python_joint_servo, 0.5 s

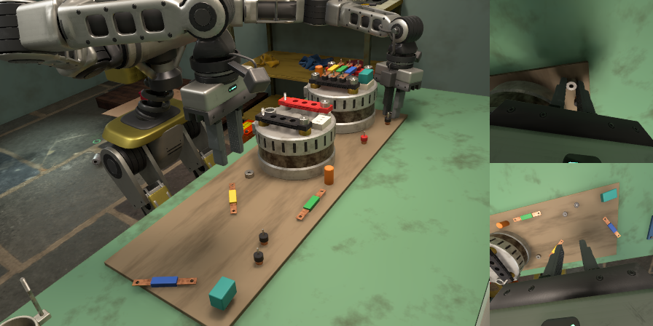R joints 120 44 -116 78 -68 91 28, 510 -290 1033, 0 0 -100, 3 -100 0, 31. L joints 83 39 -87 59 -87 86 -92, 560 293 864, -4 -11 -99, 93 -37 0, 19. Torso joints 369. Base. Camera 890 -689 1338, -56 64 -52, 79 61 -10
right.servo_j([2.102, 0.764, -2.027, 1.361, -1.189, 1.584, 0.481])
right.gripper.move(0.031)
left.servo_j([1.451, 0.681, -1.525, 1.030, -1.520, 1.502, -1.607])
left.gripper.move(0.019)
torso.move(0.369)
base.move(0.000, 0.000, 0.000)

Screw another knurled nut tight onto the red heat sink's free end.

left.servo_j([1.588, 0.720, -1.482, 1.119, -1.492, 1.626, -1.230])
left.gripper.move(0.013)
